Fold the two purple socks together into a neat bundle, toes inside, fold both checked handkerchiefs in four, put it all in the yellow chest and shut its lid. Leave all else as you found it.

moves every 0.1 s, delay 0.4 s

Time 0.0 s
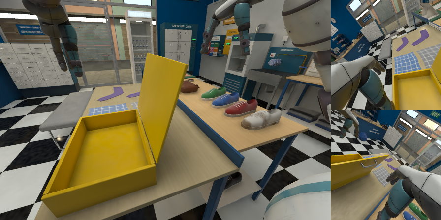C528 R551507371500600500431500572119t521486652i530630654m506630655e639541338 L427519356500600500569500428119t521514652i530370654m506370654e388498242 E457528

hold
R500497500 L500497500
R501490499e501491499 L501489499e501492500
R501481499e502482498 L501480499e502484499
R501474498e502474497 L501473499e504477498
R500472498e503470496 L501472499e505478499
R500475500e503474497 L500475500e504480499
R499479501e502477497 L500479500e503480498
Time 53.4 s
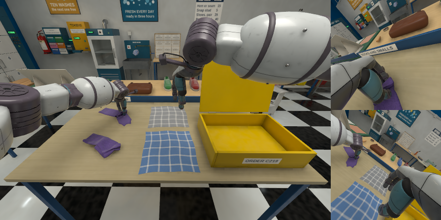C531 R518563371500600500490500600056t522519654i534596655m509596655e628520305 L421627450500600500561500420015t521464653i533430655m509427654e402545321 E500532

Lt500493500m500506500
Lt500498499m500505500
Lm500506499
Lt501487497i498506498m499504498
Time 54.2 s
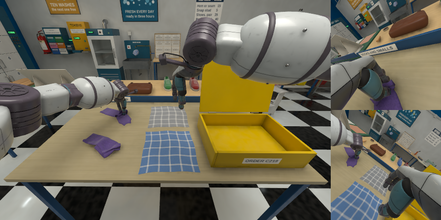C531 R518563371500600500490500600056t522519654i534596655m509596655e628520305 L421627450500600500561500420002t521459654i534438655m510437655e402545321 E500532

Lm500510495
Li497514494m500510495
hold
hold
hold
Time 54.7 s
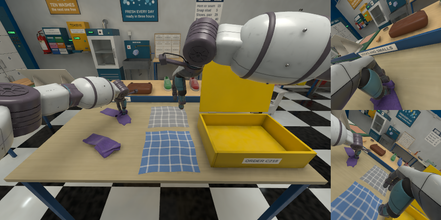C531 R518563371500600500490500600056t522519654i534596655m509596655e628520305 L421627450501600500561500420000t521456654i533437655m508437654e402545322 E500532

L499497501i495513495
L499487500
L497474499
L495464496
L490455492501499501500
L487451489502497502500
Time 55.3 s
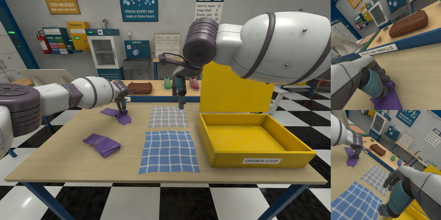C531 R518563371500600500490500600056t522519654i534596655m509596655e629520305 L421626449500600500561500420000t521456654i534438655m510437654e401543321 E500532

L485450488503497503500e481468487
L484451487503497503500
L482451484502497504500
L481454480502497504500
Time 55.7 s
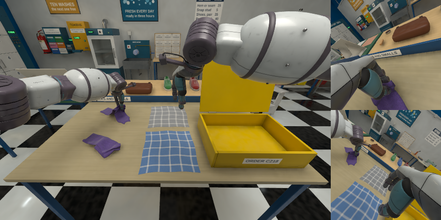C531 R518563371500600500490500600056t522519654i534596655m509596655e629520305 L418610447499600502561502421000t521457654i534438655m510437654e395534317 E500532

L479462473502497503500
L475472465502497503500
L473482458502497503500
L473489455502496503500
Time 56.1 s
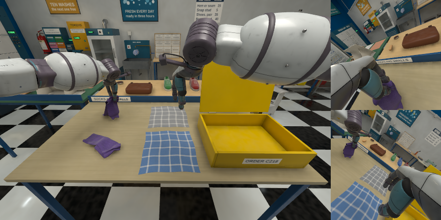C531 R518564371500600500490500600056t522519654i534596655m509596655e629520305 L412592442495600506564508424000t521457654i534438655m510437654e389525312 E500532

L473493453502496503500e463493462
L474494454502497503500e466496463
L476495457502497504500e470498465
L479495463502497504500e476500471
